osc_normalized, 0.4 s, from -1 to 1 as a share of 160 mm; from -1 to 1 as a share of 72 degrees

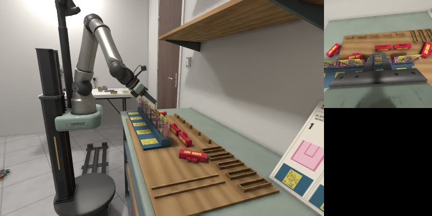R 419 -343 186, 75 4 -67, 4 -100 -1, 22. Base. Camera 231 -1135 364, 28 93 -26, 96 -28 3

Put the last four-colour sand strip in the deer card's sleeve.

[0.000, -0.002, -0.116, 0.000, 0.000, -0.003, 0.79, 0.000, 0.000, 0.000]
